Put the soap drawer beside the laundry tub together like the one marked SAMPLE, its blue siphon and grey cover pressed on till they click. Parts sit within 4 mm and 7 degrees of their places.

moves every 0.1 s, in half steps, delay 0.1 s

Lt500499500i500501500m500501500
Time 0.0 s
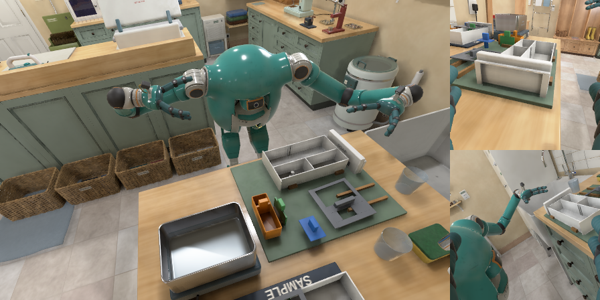C544 R457588415600506501499541409126t500425646i512574647m488574647e375628469 L617623411415507448448497585126t500575645i512426647m488426647e639655500

L499498493t500491500i500509500m500509500
L497494484t500488500i500512500m500512500
L493486464t500489500i500511500m500511500
L490480443t500492500i500511500m500511500
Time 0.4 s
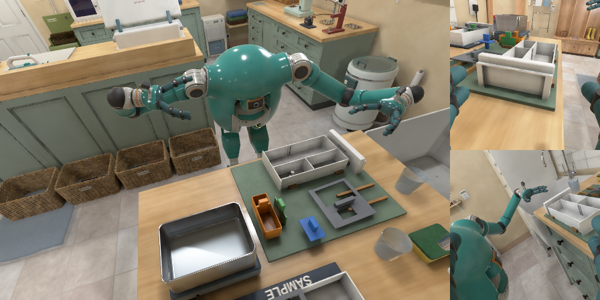C544 R457588415600506501499541409126t500425646i512574647m488574647e375628469 L616622409415507448448497585112t500565646i512436647m488436647e639655499

L487474421t500493500i500511500m500511500
L485470410t500494500i500511500m500511500
L485468410t500494500i500511500m500511500
L487474421t500494500i500511500m500511500
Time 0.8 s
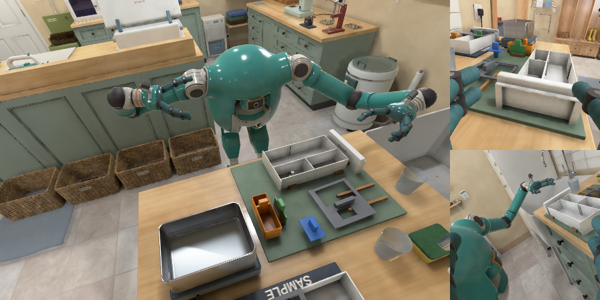C544 R457588415600506501499541409126t500425646i512574647m488574647e375628469 L613616391414507449449497586090t500556646i512449647m488449647e641650484

L490480443502498499500t500493500i500511500m500511500
L494486463503496497500t500492500i500511500m500511500
L496490477509492495500t500491500i500512500m500512500
L497494484519490491500t500491500i500512500m500512500
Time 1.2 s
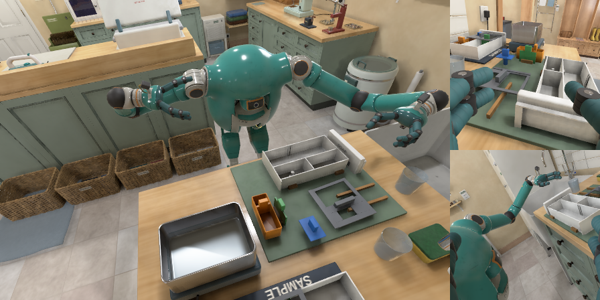C544 R457588415600506501499541409126t500425646i512574647m488574647e375628469 L612613380415509448447496585069t500548646i512462647m488462647e641644472

L497492487525486489500t500491500i500512500m500512500
L497492487526482488500t500490500i500511500m500511500
L495492486528480486500t500488500i500506500m500506500
L495492486528480486500t500488500i500504500m500504500
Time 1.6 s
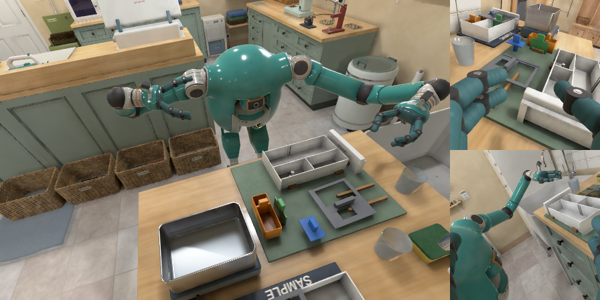C544 R457588415600506501499541409126t500425646i512574647m488574647e375628469 L611612377421523443439487578047t500538646i512474647m488474647e644636473

L497492487528478486500t500494499
L498492486526478488500t500490497i500509497m500509497
L495492486526476488500t500495500i500501500m500501500
L495492486525476486500t500493498i500505498m500505498
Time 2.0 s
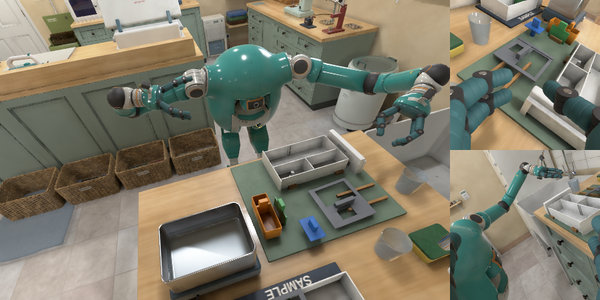C544 R457588415600506501499541409126t500425646i512574647m488574647e375628469 L610610373436546438425478562026t500525645i512482646m488482646e648623473

L495490486524476487500t500486496i500509497m500509497
L495492486524474487500t500500501i500497501m500497501
L496492483524472487500t500504502
L494490484521472487500
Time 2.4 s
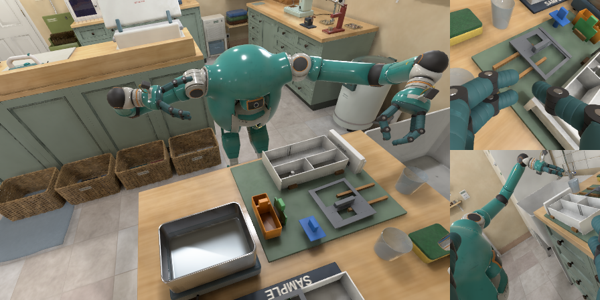C544 R457588415600506501499541409126t500425646i512574647m488574647e375628469 L610609370453563438413476542017t500518644i512484645m488484645e648612469

L494490484521472487500
L494492484521472487500
L494492484519472486500
L494492484517472486500
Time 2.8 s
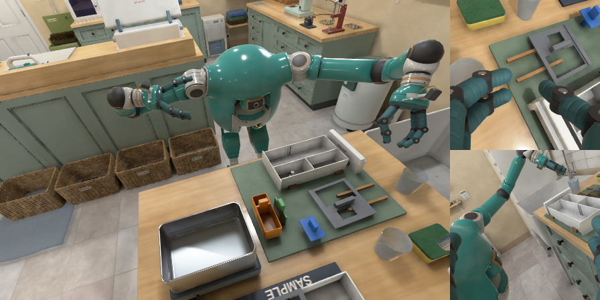C544 R457588415600506502499541409126t500425646i512574647m488574647e375628469 L609608366472576441404480519026t500522645i512479647m488479647e645604461

L494492484517470486500
L494492484515468487500
L493492482514468485500
L496494483514468485500
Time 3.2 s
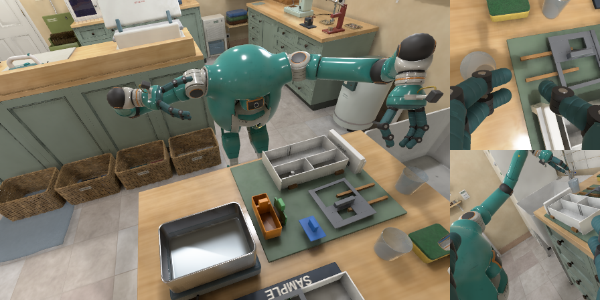C544 R457588415600506502499541409126t500425646i512574647m488574647e375628469 L609607363493585448401489495026t500522645i512479647m488479647e639599451

L494494484512470487500
L494494484509474486500
L494494484508480488500
L495494486505486493500e477480480
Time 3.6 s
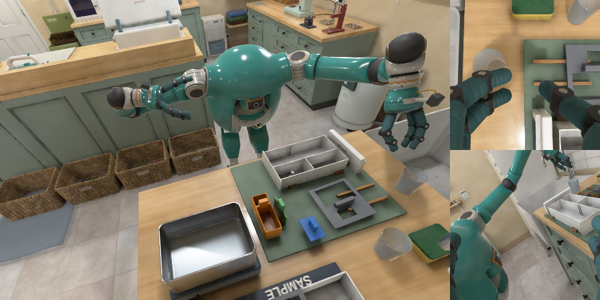C544 R457588415600506501499541409126t500425646i512574647m488574647e375628469 L608606360512589456403500474026t500522645i512479647m488479647e631594441

L498496491502494496500e491482492
Le497492500
L500500500500500500500
L500500500
hold
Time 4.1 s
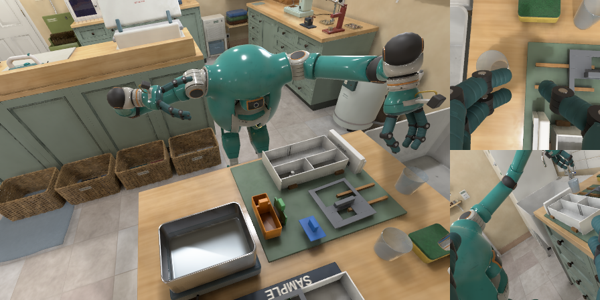C544 R457588415600506501499541409126t500425646i512574647m488574647e375628469 L607605358516589458405503470026t500522645i512479647m488479647e628591439

B500499500
B502496500
B504491500
B505486500
B506482500
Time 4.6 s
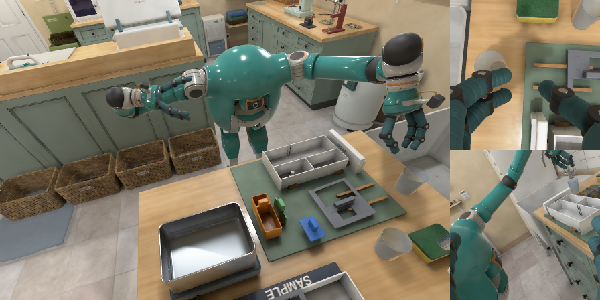C544 R456588414600506501499541409126t500425646i512574647m488574647e373628468 L606605357516589458405503470026t500522645i512479647m488479647e626591438

B508478500
B510475500
B511472499
B512468499
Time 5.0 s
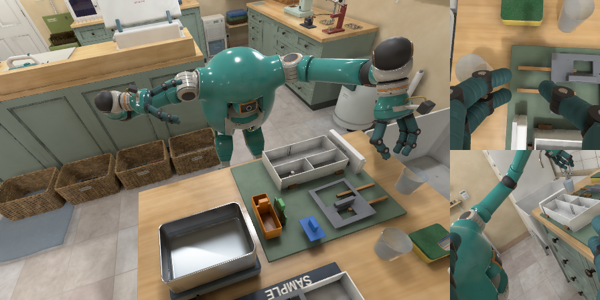C544 R448588409600506501499541409126t500425646i512574647m488574647e365628463 L598605352516589458405503470026t500522645i512479647m488479647e618591433

B512466500
B513464500
B514463500
B514463499
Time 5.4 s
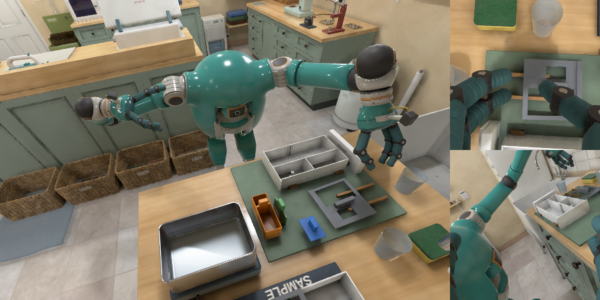C544 R434588401600506501499541409126t500425646i512574647m488574647e351628455 L584605344516589458405503470026t500522645i512479647m488479647e605591424

B514462499
B514462500
B514463500
B513465500
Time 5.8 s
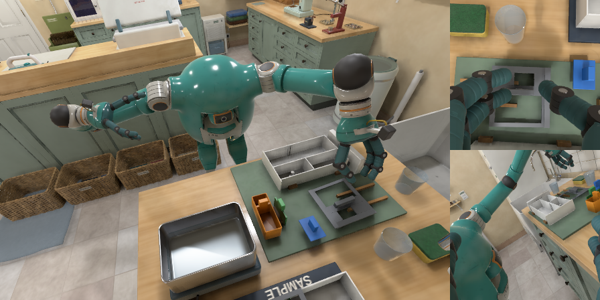C544 R419588392600506501498541409126t500425646i512574647m488574647e336628446 L569605335516589458405503470026t500522645i512479647m488479647e589591415

B513466500
B512469500
B510472499
B509475499
